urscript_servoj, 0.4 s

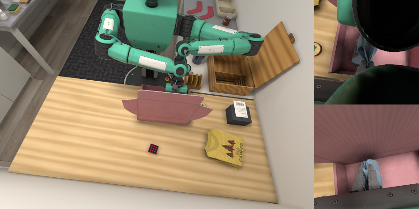R joints 105 -9 -97 79 -108 80 91, 620 214 157, 55 4 -84, 1 -100 -4, 8. L joints 115 55 -101 137 78 -83 82, 488 218 172, 48 1 -88, 0 -100 -1, 6. Torso joints 512. Base. Camera 1007 113 888, -46 1 -89, -11 99 7
servoj([1.8313, -0.1545, -1.6948, 1.3795, -1.8806, 1.4004, 1.5962]) # right
rq_move(237) # right
servoj([2.0132, 0.9653, -1.7543, 2.3903, 1.3620, -1.4489, 1.4325]) # left
rq_move(241) # left
set_torso([0.512])
set_base([0.000, 0.000, 0.0000])

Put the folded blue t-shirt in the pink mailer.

servoj([1.8039, -0.0914, -1.7328, 1.4654, -1.9288, 1.3731, 1.6366]) # right
rq_move(245) # right
servoj([1.9498, 0.8646, -1.7765, 2.3812, 1.2887, -1.4467, 1.5295]) # left
rq_move(245) # left
set_base([0.000, 0.000, 0.0002])
